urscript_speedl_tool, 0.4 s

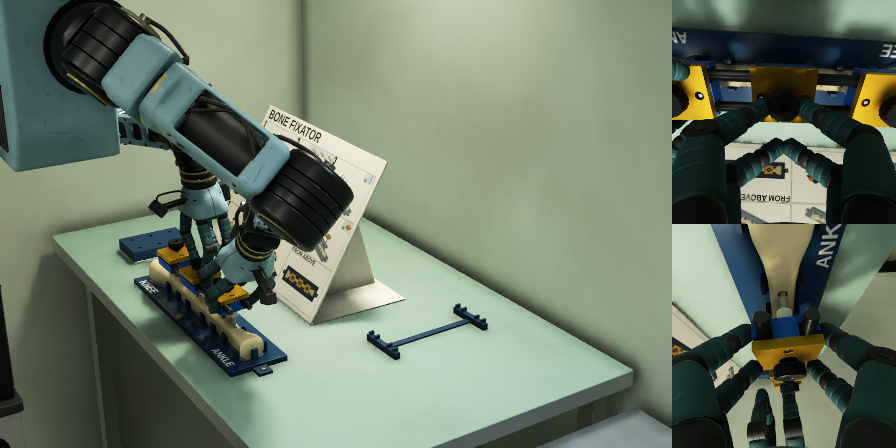R -173 706 1465, -34 81 48, -85 -5 -53, 48, tips 18 -31 131, 19 34 131, -19 29 130, -19 -28 130. L -214 683 1558, 7 100 5, -57 0 82, 19, tips 18 17 130, 19 -18 131, -19 -6 126, -19 6 126. Base. Camera 795, 0 37 93, 100 0 0

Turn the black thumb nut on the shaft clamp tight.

speedl(in_tool([0.000, 0.000, 0.000, 0.00, 0.00, 0.00]), a=5) # right
rq_move(179) # right
set_thumb([0.000, 0.000, 0.000]) # right
set_index([0.000, 0.000, 0.000]) # right
set_middle([0.000, 0.000, 0.000]) # right
set_ring([0.000, 0.000, 0.000]) # right
speedl(in_tool([0.003, -0.013, -0.001, 0.07, 0.00, 0.82]), a=5) # left
rq_move(241) # left
set_thumb([0.000, 0.027, 0.012]) # left
set_index([0.000, -0.037, 0.018]) # left
set_middle([0.000, -0.037, 0.013]) # left
set_ring([0.000, 0.035, 0.013]) # left
set_base([0.000, 0.000, 0.000])
